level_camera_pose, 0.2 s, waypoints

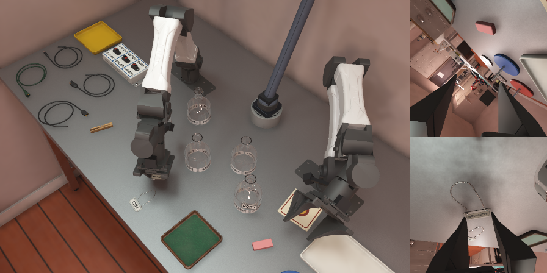R -140 1006 646, -4 92 -38, 99 0 -10, 44. L 220 913 437, -63 44 -63, 75 54 -37, 75. Camera 1819, 0 79 62, 100 0 0
R465751411496592462599500490044 L555728359437544437575554463075

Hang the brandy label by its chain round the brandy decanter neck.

R465751411496592462599500490041 L555728359436544437575554462075
